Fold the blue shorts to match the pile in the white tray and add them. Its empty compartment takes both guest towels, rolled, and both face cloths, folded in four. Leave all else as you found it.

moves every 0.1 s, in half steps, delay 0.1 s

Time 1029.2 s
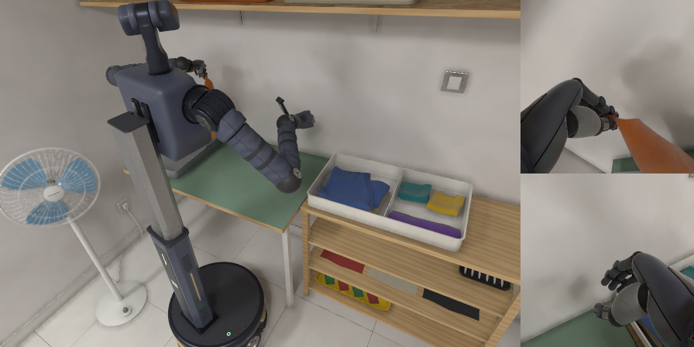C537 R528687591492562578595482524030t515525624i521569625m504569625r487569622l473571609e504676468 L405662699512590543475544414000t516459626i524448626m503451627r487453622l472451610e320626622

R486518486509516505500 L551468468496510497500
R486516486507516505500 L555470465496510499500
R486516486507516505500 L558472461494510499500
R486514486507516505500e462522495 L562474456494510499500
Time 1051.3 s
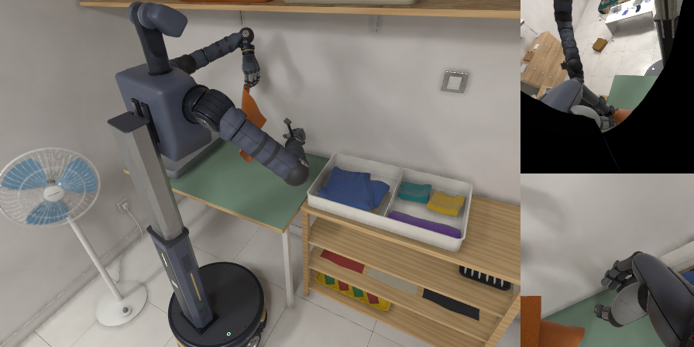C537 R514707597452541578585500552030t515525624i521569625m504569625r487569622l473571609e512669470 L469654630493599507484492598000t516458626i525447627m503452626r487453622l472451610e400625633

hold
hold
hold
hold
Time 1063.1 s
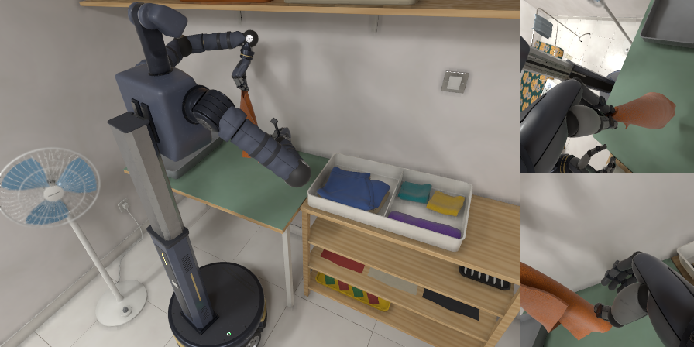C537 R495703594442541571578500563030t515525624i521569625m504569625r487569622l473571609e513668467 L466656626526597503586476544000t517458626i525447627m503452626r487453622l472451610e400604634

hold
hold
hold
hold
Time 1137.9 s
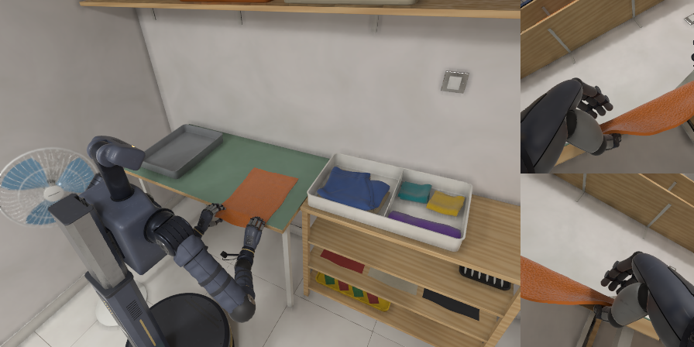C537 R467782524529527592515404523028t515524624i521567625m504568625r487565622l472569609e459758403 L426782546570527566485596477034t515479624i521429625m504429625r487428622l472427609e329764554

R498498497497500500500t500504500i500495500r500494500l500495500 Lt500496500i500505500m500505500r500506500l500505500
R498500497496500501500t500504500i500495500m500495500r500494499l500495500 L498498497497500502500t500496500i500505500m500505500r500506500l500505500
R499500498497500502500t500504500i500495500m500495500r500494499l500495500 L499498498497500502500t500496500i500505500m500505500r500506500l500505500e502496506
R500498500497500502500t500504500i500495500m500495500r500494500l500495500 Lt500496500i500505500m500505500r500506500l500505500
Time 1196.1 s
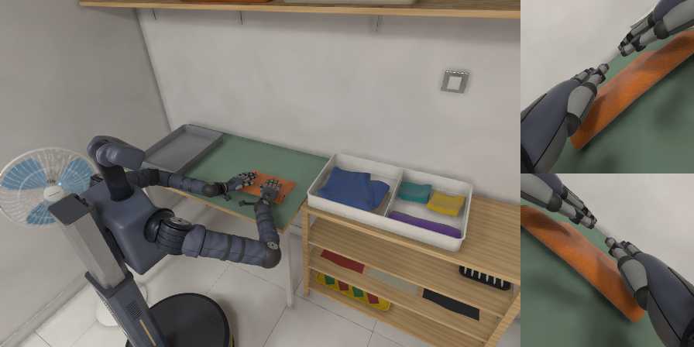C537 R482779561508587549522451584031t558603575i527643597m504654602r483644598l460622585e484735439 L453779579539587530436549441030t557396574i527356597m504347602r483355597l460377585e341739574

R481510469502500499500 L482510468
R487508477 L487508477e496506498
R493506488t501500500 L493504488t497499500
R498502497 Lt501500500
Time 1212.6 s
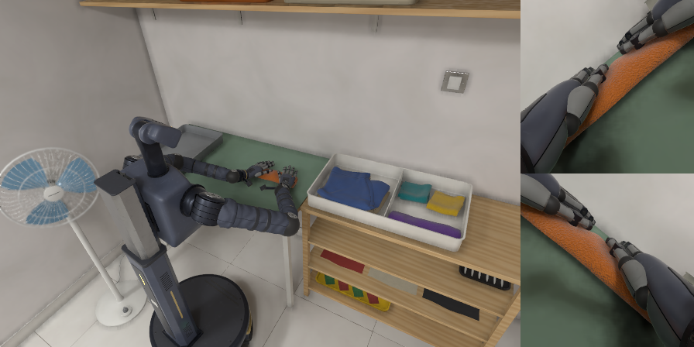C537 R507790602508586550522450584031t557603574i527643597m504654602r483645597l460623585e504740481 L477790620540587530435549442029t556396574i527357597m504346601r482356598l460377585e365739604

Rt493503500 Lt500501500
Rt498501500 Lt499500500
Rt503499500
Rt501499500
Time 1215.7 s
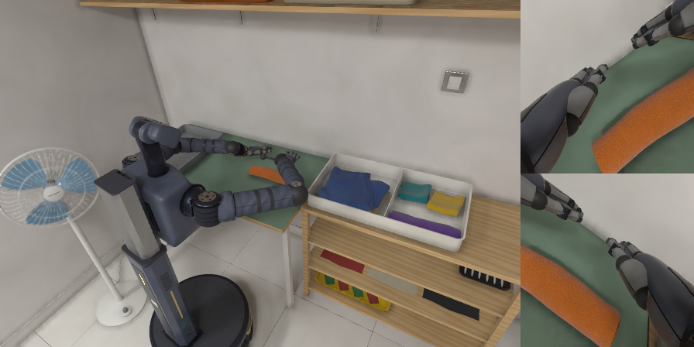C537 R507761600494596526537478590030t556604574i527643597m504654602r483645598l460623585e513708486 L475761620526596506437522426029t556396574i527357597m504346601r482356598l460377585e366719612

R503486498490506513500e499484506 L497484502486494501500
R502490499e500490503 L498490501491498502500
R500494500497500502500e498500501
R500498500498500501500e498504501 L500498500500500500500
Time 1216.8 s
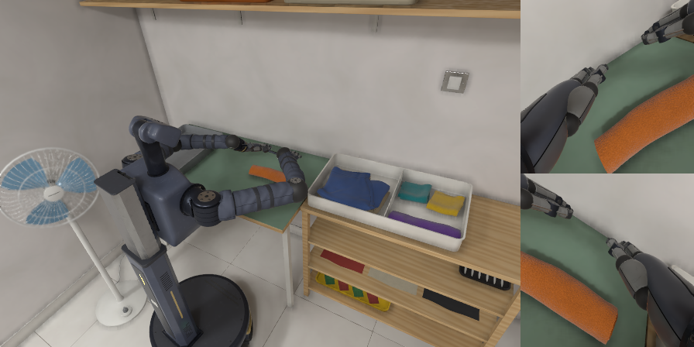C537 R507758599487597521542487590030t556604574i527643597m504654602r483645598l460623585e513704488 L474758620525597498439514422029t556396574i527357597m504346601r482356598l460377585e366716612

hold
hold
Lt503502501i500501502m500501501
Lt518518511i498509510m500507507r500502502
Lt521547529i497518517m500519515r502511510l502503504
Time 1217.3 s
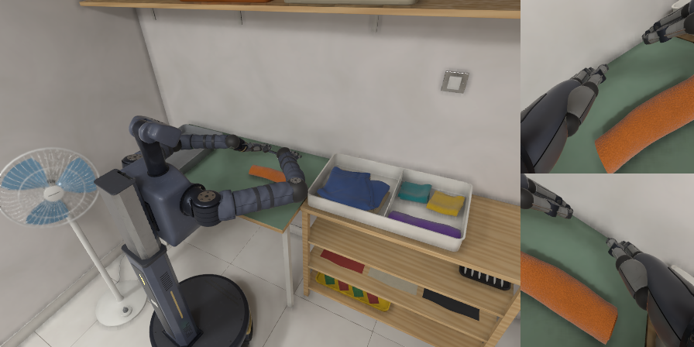C537 R507758599487597521542487590030t556604574i527643597m504654602r483645598l460623585e513704488 L474758621525597498439514422030t558397575i527357598m504347602r482356598l460377585e366716612

Lt501575544i496527521m500534520r504523518l505508510
Lt458590540i496526517m500535516r504530519l510516515
Lt444572522m500524509r503520511l509515513
Lt457543505i499511505m500514503r502516506
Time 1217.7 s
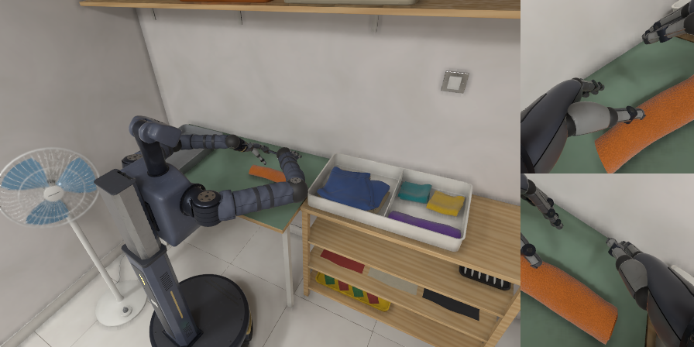C537 R507758599487597521542487590030t556604574i527643597m504654602r483645598l460623585e513704488 L474758621525597498439514422082t551483624i522387621m504384624r486383618l468388597e366716612

Lt481519497
Lt490507498l501501501
Rt503498501i500499502m500499500 Lr500501501
Rt518481511i498491510m500494505r500498502
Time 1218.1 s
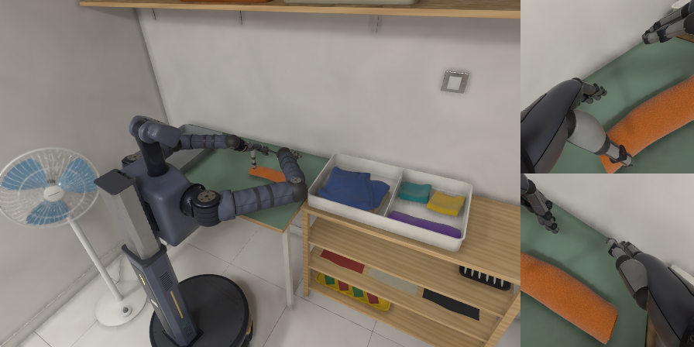C537 R507758599487597521542487590030t556604575i527643597m504654602r483645598l460623585e513704488 L474758621525597498439514422096t518512623i521394624m504393626r488393621l471395602e366716612

Rt521453530i496482518m500479516r502489510l502497504
Rt500425543i495473521m500469518r503479517l505493509
Rt457410540i496474517m500464516r504476517l509487513
Rt442429521i498481510r503474514l509486513
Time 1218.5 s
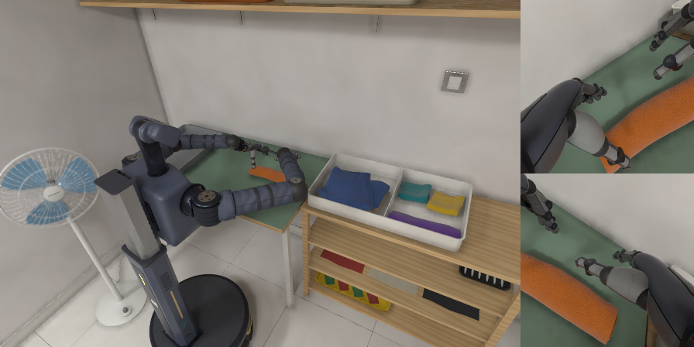C537 R507758599487597521542487590073t563531619i522617619m505621622r486625614l465616593e513704488 L474758621525597498439514422096t515512623i521394624m504393626r488393622l472395602e366716612

Rt459461505i499489505m499485503r502483507l506490508
Rt483481497r501490504l503494504
Rt493492498
Rt493496498
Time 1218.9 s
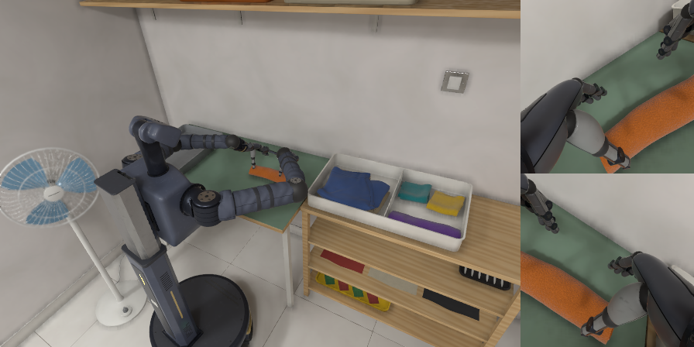C537 R507758599487597521542487590096t521490624i521606624m504607625r488608621l471605601e513704488 L474758621525597498439514422096t515512623i521394624m504393626r488393622l472395602e366716612

R500506500t495500500i500498501m500498501r500498500l501498501 L499504498t500497501i500502501m500501500r500502500l500501501
R502516499498500501500r500498500l501498502 L500514497498500501500t500492502i500504501m500503500
R503528500496500501500 L500526497497500502500t500497501i500501501m500501500
R502536503496500501500 L500536497495500504500t500502500m499501500
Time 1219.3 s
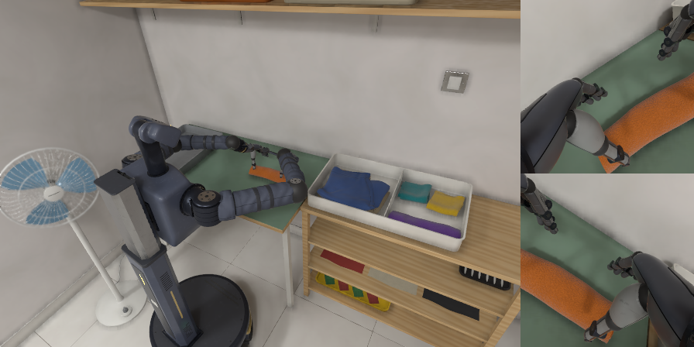C537 R508762599486597519542488590096t516489623i521604625m504605626r488606622l472603603e513706489 L474761620524597497439513422095t515507625i521397625m505395626r488395622l472397603e366717612

R502542503496500501500l500501500 L499544498495500504500
R501544502497500502500 L499544498495500504500
R500544500497500502500e496512511 L500544500
R502544499 L500544500497500502500e505514496
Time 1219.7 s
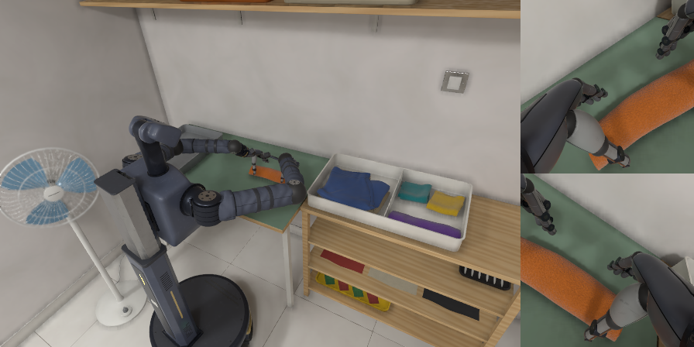C537 R508770600485597517542491590096t516489623i521604625m504604626r488606622l472603603e512709490 L474769620522597494438509422096t515511624i521397625m504395626r488395622l472397603e367720611

R501538502497502500500 L500538500
R500530500 L500526500
R499518498498500501500 L499520498
hold
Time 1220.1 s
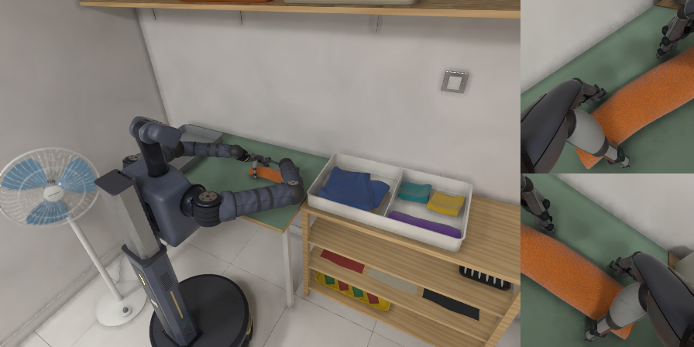C537 R508778600484598515543493590096t516489623i521604625m504604626r488606622l472602603e510712492 L474777620521598493438507422096t515511623i521397625m504395626r488395622l472397603e368724610

R500500500
R500500500
hold
Rt499507501i500490501m500493500r500492500l500493503 Lt500489501i500507500m500508500r500508500l501505503
Rt499511501i500487501m500489500r500488500l500490505 Lt500485501i500510500m500511500r500511500l501508504
Rt500513501i500488500m500489500r500489500l500489505 Li500511500m500511500r500511500
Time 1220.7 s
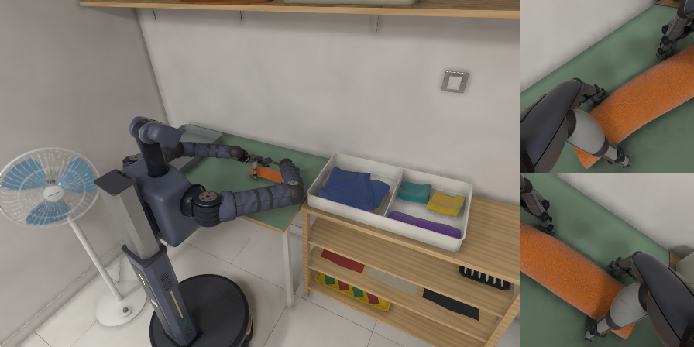C537 R508778600484598515543493590096t515491624i521601625m504603626r488604622l472600605e510712493 L474778620521598493438507422095t515508624i521399626m504397626r488397622l472398603e368724610

Rt500511500i500491500m500489500r500489500l500488502 Lt499490500i500510500m500511500r500511500l500508503
Rt500510500i500490500m500489500r500488500l500488501 Lt499488500i500511500m500512500r500511500l500508503
Rt500510500i500489500m500488500r500488500l500489500 Lt500488500i500511500m500512500r500511500l500509502
Rt500510500i500490500m500488500r500488500l500490500 Lt500489500i500511500m500512500r500512500l500515501
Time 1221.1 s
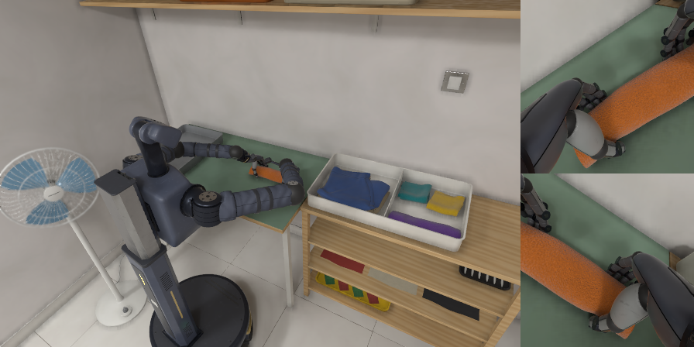C537 R508778600484598515543493590066t515506625i521586626m504588626r488588622l473583610e510712493 L474778620521598493438507422063t515492625i521414626m504413626r488412622l472408608e368724610

Rt500509500i500489500m500487500r500488500l500489500 Lt500491500i500512500m500512500r500512500l500513500
Rt500509500i500488500m500487500r500488500l500489500 Lt500491500i500512500m500513500r500512500l500511500
Rt500510499i500487499m500487499r500488500l500496500 Lt500490500i500513500m500513500r500513500l500512500
Rt500511499i500493499m500494499r500495500l500496500 Lt500490500i500507500m500506500r500506500l500507500
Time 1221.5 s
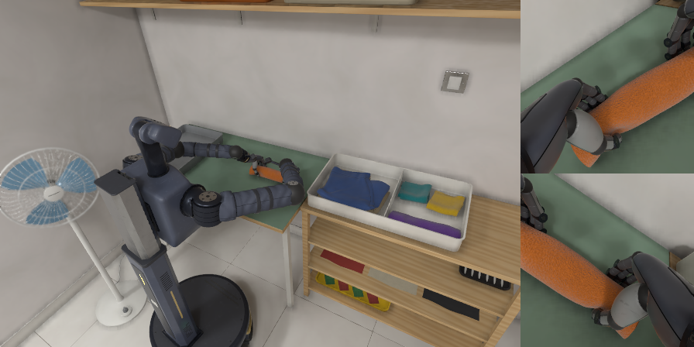C537 R508778600484598515543493590041t515517625i521572626m504572626r488572622l472569610e510712493 L474778620521598493438507422037t515480625i521428626m504428626r488427622l472424609e368724610

Rt500512500i500494500m500495500r500495500 Lt500495499i500505499m500505499r500505500l500505500
Rt500503499i500497499m500498499r500494500l500494500 Li500503499m500502499r500503500l500504500
Rt500508498i500493499m500495499r500492500l500494500 Lt500494498i500505499m500504499r500508500l500509500
Rt500511497i500490498m500494499r500492500l500493500 Lt500489498i500507499m501504499
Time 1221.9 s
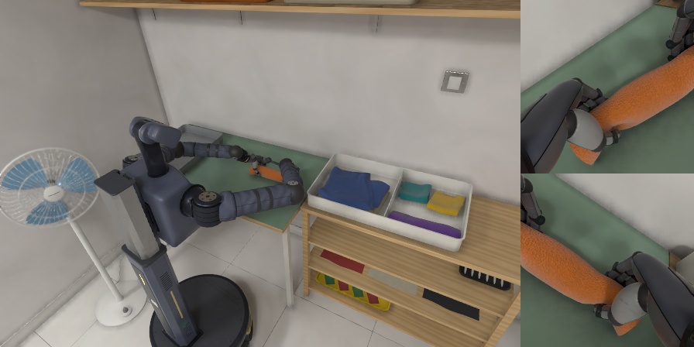C537 R508777600484598515543493590026t516524625i521566626m504565626r488564622l472565610e510712493 L474777620521598493438507422025t515475625i521435625m504435626r488435622l472433609e368724610

Lt500488498
Lt500490498
Rm501497499r500497499 Lt499491498i499506498m500503499r500503499l500501500
Ri500494498l500499500 Lt499494498l500501500
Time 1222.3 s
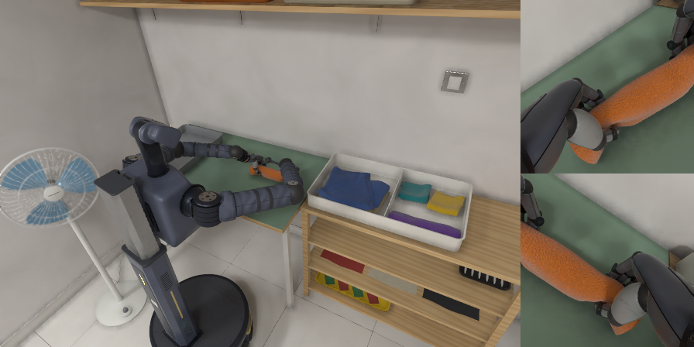C537 R508777600484598515543493590017t517529624i521561625m504560625r488556622l472558610e510712493 L474777620521598493438507422016t517469624i521439625m504438625r488441622l472441609e368724610

Rm500497499l500498500 Lt499496499i499504499r500503499
Ri499494499 Lt499497500m500502500
Ri499495499r500498500 Lt499498500i500503500
Rt498506499 Ll500501500
Rt498504500m500498500r500498500 Lt498497499r500503500
Rt498503500i500496499l501499500 Lr500504500l500502500
Rt498503500r500498499 Lt498497499
Rr500498499l500498500 Lr500503499
Rt498503500 Lt498497500
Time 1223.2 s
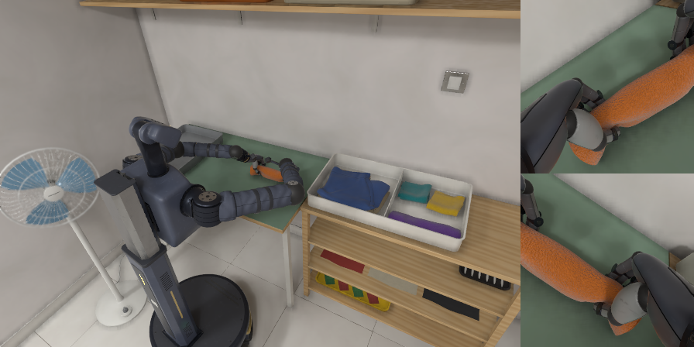C537 R508777600484598515543493590019t517526625i521560625m504559625r487554622l472555610e510712493 L474777620521598493438507422018t517472625i521439626m504438625r487444622l472444609e368724610

Ri500497500r500498500
Lt498497500
Rm500498500r500498500
Ri500496499m500497500r500497499l500499499 Lm500502500r500502499
hold
Rt498505499l500499500
Ri500496499l500499500
Lr501502500l501501500
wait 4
Lr500502499
hold
Lm500502499
hold
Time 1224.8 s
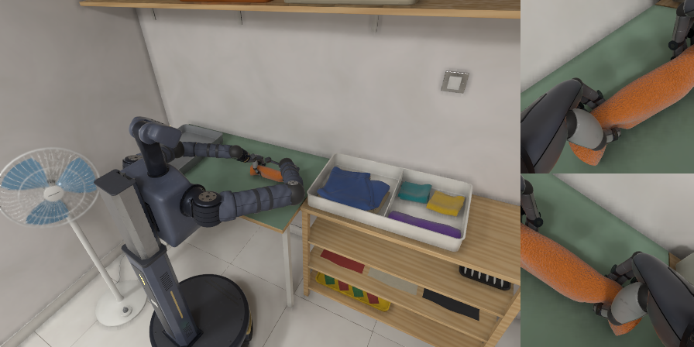C537 R508777600484598515543493590016t517527625i521558626m503557626r487552622l472553609e510712493 L474777620521598493438507422015t517470624i521440626m504440626r487445622l473445609e368724610

hold
Rt498509498i499494499m500497499 Lt499492498i500505499m500503499
Rt499511497i499493498 Lt499490497i500506498m500504499
Rm501496499r501498500 Lt499490497
Rt499511498i500493498
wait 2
Rr500498499l501499500
Rm500496499r500497499
Ri499492498l500498500
hold
Rt498511497m500496498
hold
Rm500496498
R500502497 L501496502
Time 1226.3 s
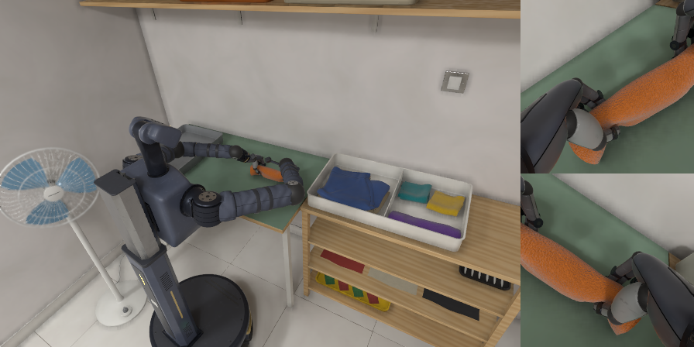C537 R508777600484598515543493590015t517527625i521558626m504556626r487551622l472551609e510712493 L474777620521598493438507422014t517470624i521440625m504440626r488445622l473445609e368724610

R500494497 L501488502
R502484499t499512498 L501478502
R502472499500498500500 L500468503498498501500
R500464500 L500462500
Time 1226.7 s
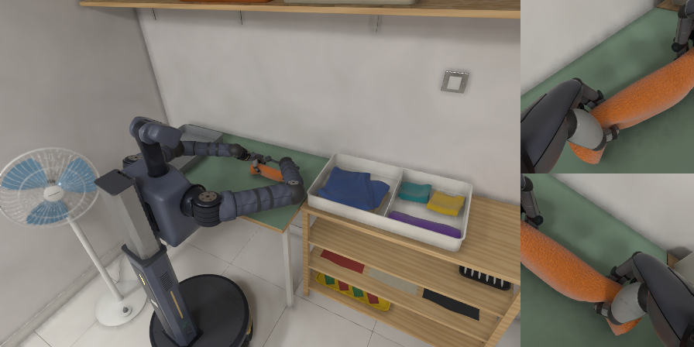C537 R508774600484598515542493590014t517528625i521557626m504556626r487551622l472551609e511710492 L474773620520598492439507421013t516469624i521441625m504441625r488446622l473445609e368722610

R500460500500496500500t499512497m500495498r500497499l500499500 L499458498500496500500
R500462500500494500500m500495499 L498460497
R500460500500494500500t499510498m500496499 L498462497500496500500e502476506
R500462500500496500500 L498462497500494500500
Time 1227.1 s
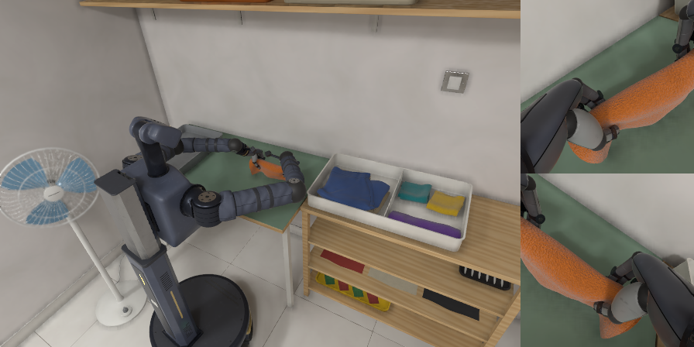C537 R508765600484598514539493592014t517528625i521557626m504555626r487550622l472550609e512707491 L474765620521598493441507420012t516469624i521441625m504441625r488446622l473445609e368718611

R500462500500496500500t498509498 L498462494500494500500
R500462500500494500500t498509498i500494498l501499500 L496462495500494500500
R500462500500494500500t498508499 L496462495500494500500
R500462500500494500500i500495499 L496462495500494500500
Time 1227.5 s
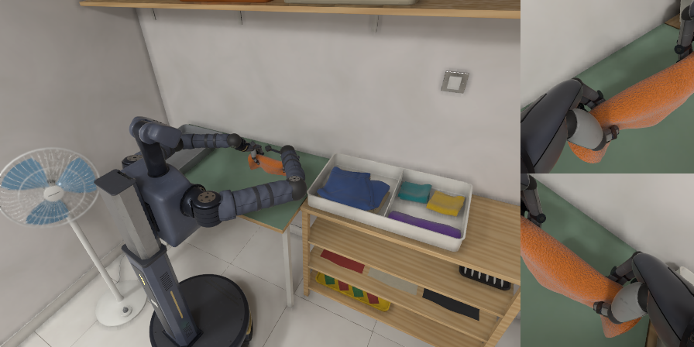C537 R508758600483598514536493593014t517527625i521557626m504555626r487549622l472550609e512704490 L473758619521598494444507417012t516468624i521441625m504441625r488446622l473445609e369715612

R498462501500494500500 L495462494500494500500
R498462501500494500500t498508498i500494499r501498500 L495462494500494500500
R498462501500494500500e500478503 L493464495498494501500e503492500
R498462501500492500500m500496499 L492462493498494501500e502476503
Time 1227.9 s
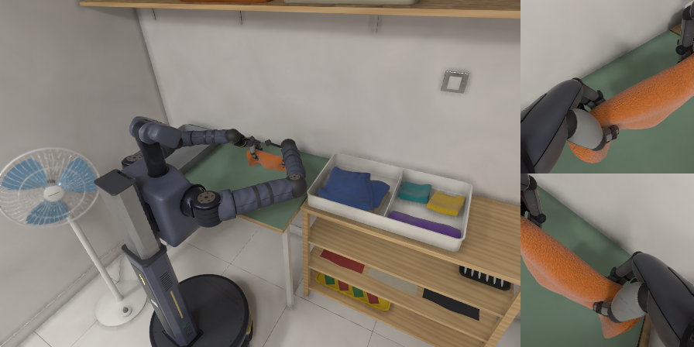C537 R508750600482598513532493594015t517527626i521557627m504555626r487549622l473549609e512701490 L472749618521598495448507415012t516468624i521441625m504441625r488446622l473445609e369712613

R497464502500492500500r500498499 L493464491500494500500
R497464502500494500500 L492462493501494502500
R496464501500494500500 L492464493500494500500
R496466501500494500500m501497499 L492468493500494500500
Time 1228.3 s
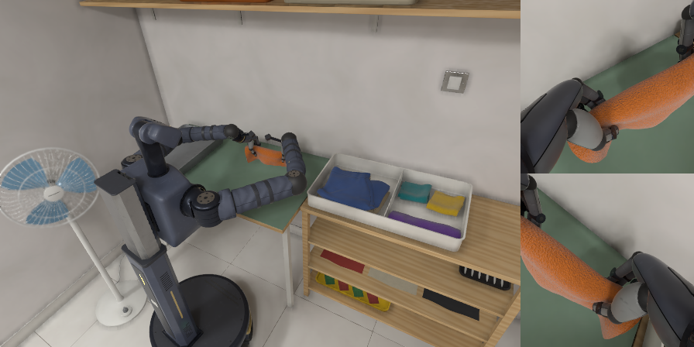C537 R507742600482598512527493596014t518526626i521556627m503554626r487548622l473549609e512698491 L471742616521598496452507412012t515468624i521441625m504441625r488446622l473445609e370708613

R496474501500496500500 L493476495
R498486501 L496484495500498500500
R500494500500498500500 L499494498500498500500
hold
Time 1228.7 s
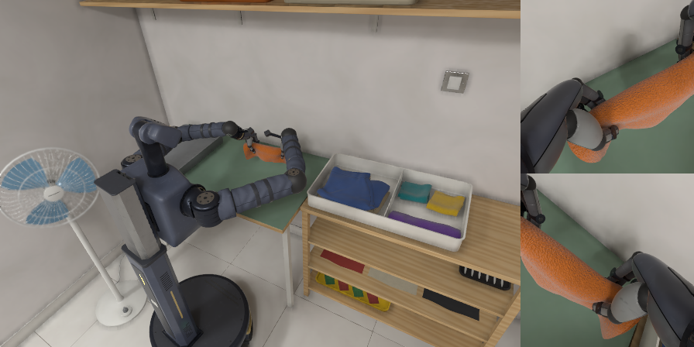C537 R507738601482598512525493597014t518526626i522556627m504554626r487548622l473549609e512696491 L470737615522598496455507411012t515468624i521441625m504441625r488446622l473445609e370705613

L500500500
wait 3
B500500496
B500500490
B500500482
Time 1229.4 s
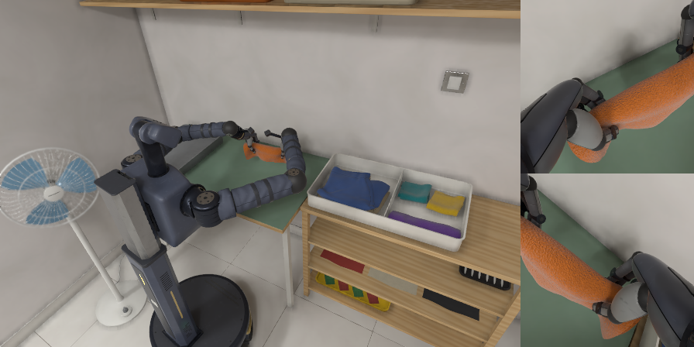C537 R507738600482598512525493597014t518526626i522556627m504554626r487548622l473549609e512696489 L471737615521598496454507411012t515468624i521441625m504441625r488446622l473445609e372705613

B500500475
R503500497 L503500497 B500500467
B500500460
B500500454
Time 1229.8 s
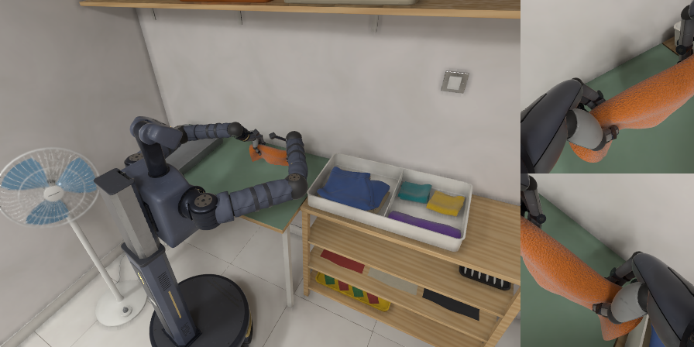C537 R517738589483598513533493594014t517526626i522556627m504554627r487548622l473549609e512696477 L481737607521598494447507415012t516468624i521441625m504441625r488446622l473445609e384705613

R500500497 B500500449
B500500443
L500498497 B500500438
R501498498 B500500433
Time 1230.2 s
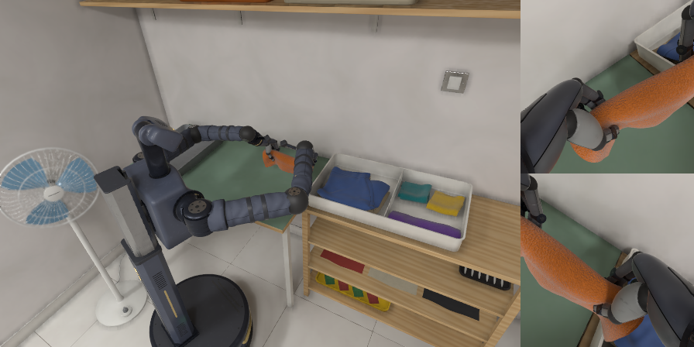C537 R531738565485598516548493588015t516526626i522556627m504554627r487549622l473549609e509696454 L500737589520598491434507425012t516468624i521441625m504442625r488446622l473445609e405705611

B500500428
R499498497 B500500424
B500500422
L500498500500502500500 B500500420
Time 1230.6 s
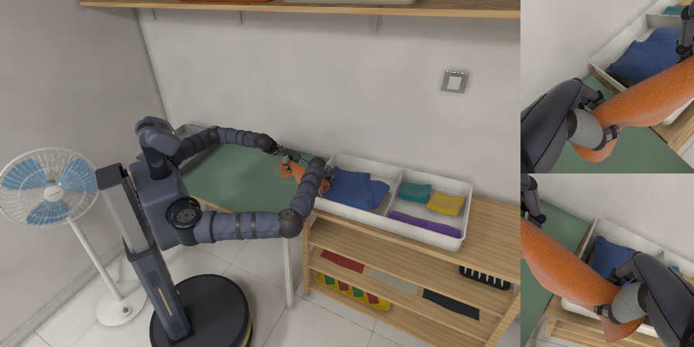C537 R544738535488598518563493577015t514526626i522556627m504554627r487549622l473549609e502696433 L517737564518598488421507439012t517468624i521441625m504442625r488446622l473445609e426705604

B500500417
B500500416
B500500415
R500500498500502500500 B500500416
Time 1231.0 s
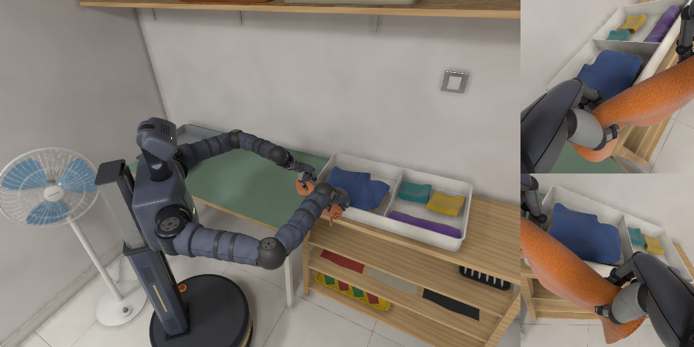C537 R551738493493598521580493559015t514526625i522556627m504554627r487549622l473549609e485696405 L532737527514598484408506461012t517468624i521441625m504442625r488446622l473445609e454705589

L498500500 B500500416
B500500418
B500500420
R498498502 B500500423
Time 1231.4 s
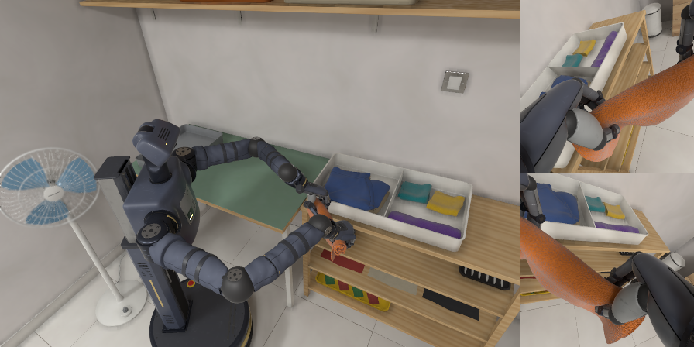C537 R547738449499598522593493537014t513526625i522556627m504554627r487549622l473549609e462696381 L538737488509598481401506485011t517468624i521441625m504442625r488446622l473445609e477705567

B500500426
B500500430
L498498502 B500500434
B500500439
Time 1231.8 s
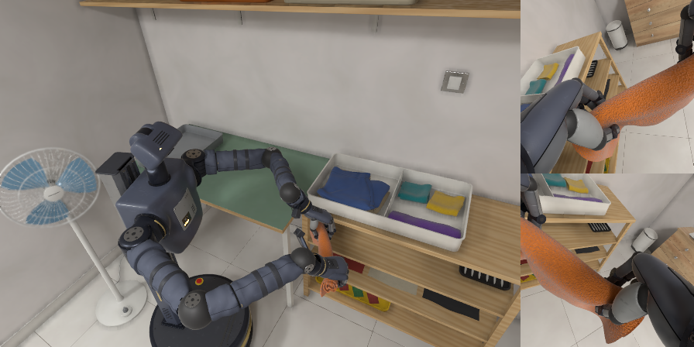C537 R535738413504598522599493515014t513526625i522556627m504554627r487549622l473549609e436696365 L534737452505598479400506507011t517468624i521441625m504442625r488446622l473445609e493705543

B500500445
R501500502 B500500451
B500500458
L502500504 B500500464
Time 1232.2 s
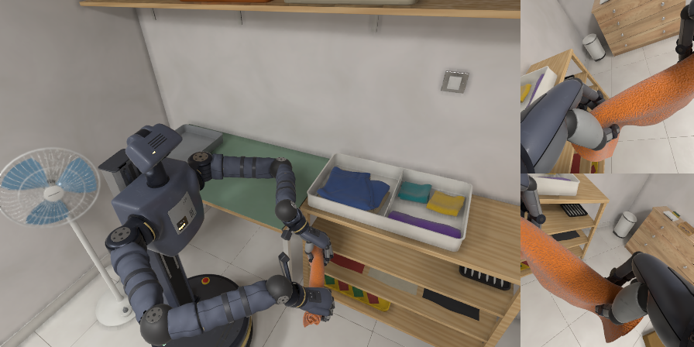C537 R520738387507598521600493498014t513526625i522555627m504554627r487549622l473549609e415696357 L526737426501598479403507524011t517468624i521441625m504442625r488446622l473445609e502705523

B500500471
R501498502 B500500478
R501498502498500501500 B500500485
R502500503 L500500504500498500500 B500500492
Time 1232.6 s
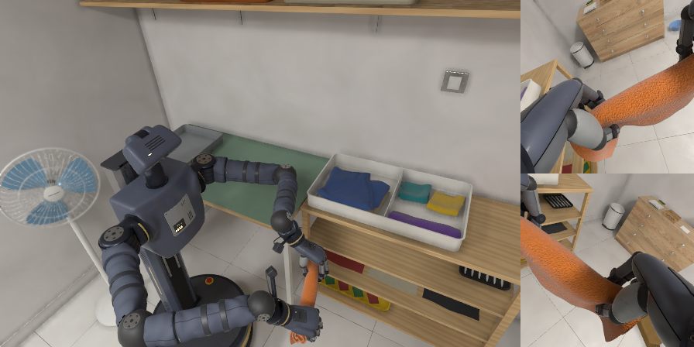C537 R511738375509598520599493489014t513526625i522555627m504554627r487549622l473549609e403696355 L520737413499598479406507533011t517468624i521441625m504442625r488446622l473445609e505705512

B502500498
R500500500500500500500 L501498502 B508500501
B516500501
B525500500
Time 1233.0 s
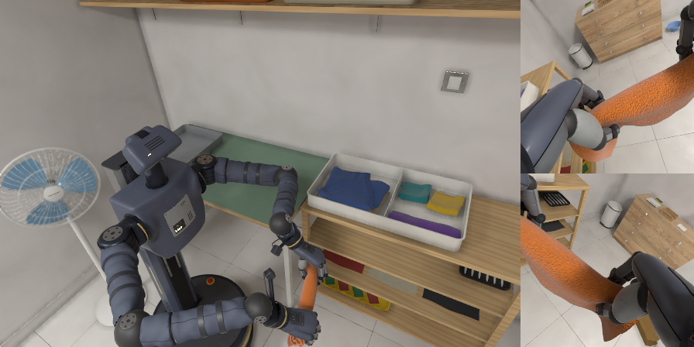C537 R511737373509598519599493488014t513526625i522555627m504554627r487549622l473549609e405696353 L521737411500598478406507533011t517468624i521441625m504442625r488446622l473445609e508705509

B533500500
R503502498 B540500500
B547500500
B553500500
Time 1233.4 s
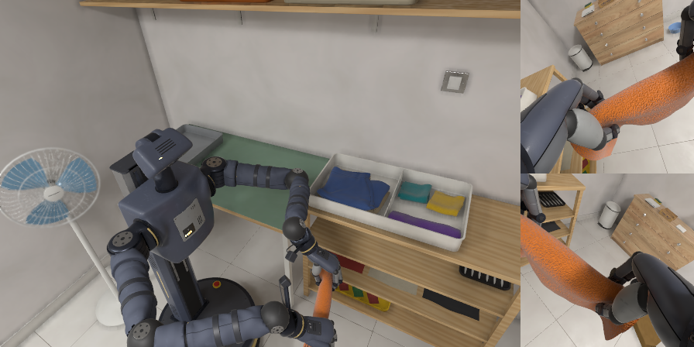C537 R522738366509598519599493488014t513526625i522555627m504554627r487549622l473549609e415696347 L532737404499598478406507533011t517468624i521441625m504442625r488446622l473445609e518705503

L502502499 B558500500
B562500500
B565500500
B568500500
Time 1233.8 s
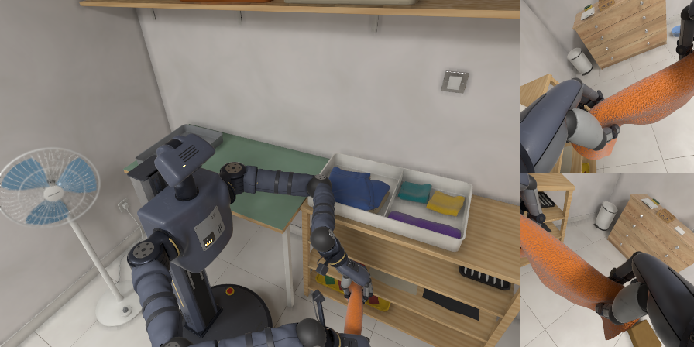C537 R546738351509598519599493488014t513526625i522555627m504554627r487549622l473549609e442696330 L556737389499598479406507533011t517468624i521441625m504442625r488446622l473445609e545705486

B570500499
B570500499
B570500500
B568500500
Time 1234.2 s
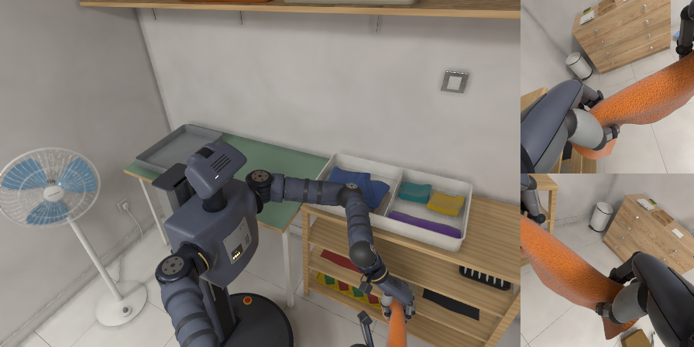C537 R572738335509598519599493488014t513526625i522555627m504554627r487549622l473549609e467696314 L582737373499598479406506534011t517468624i521441625m504442625r488446622l473445609e571705470

B565500500
B562500500
B558500500
B552500499
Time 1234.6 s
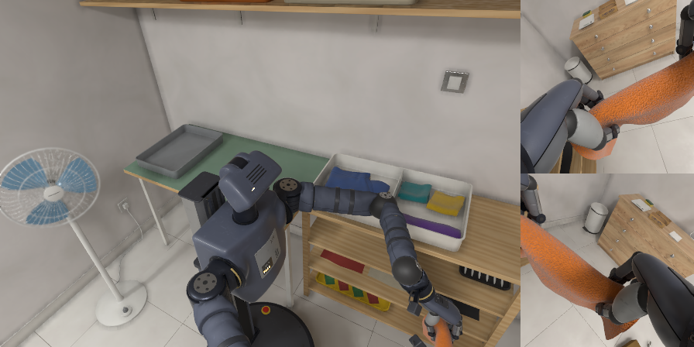C537 R593738322509598519599493488014t513526625i522555627m504554627r487549622l473549609e485696303 L603737360499598479406506534011t517468624i521441625m504442625r488446622l473445609e588705459

B546500500
B539500500
B532500500
B524500500
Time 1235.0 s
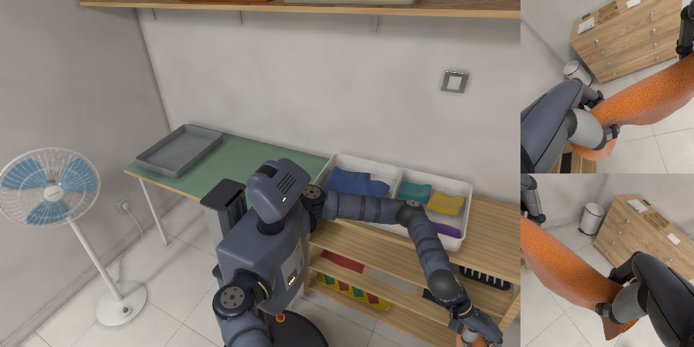C537 R612738310509598520599493488014t513526625i522555627m504554627r487549622l473549609e505696291 L622737348499598479406506534011t517468624i521441625m504442625r488446622l473445609e609705446

B516500500
B508500500
B503500502
B502500508
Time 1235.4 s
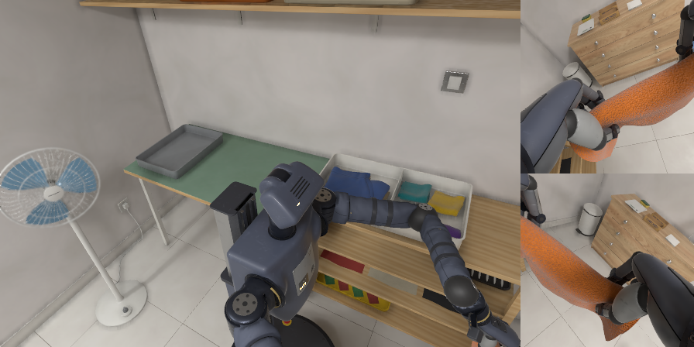C537 R617738307509598520599494488014t513526625i522555627m504554627r487549622l473549609e509696288 L627737345499598479406506534011t517468624i521441625m504442625r488446622l473445609e612705444

B503500517
B506500526
R504502502 L504502502 B508500534
B510500541
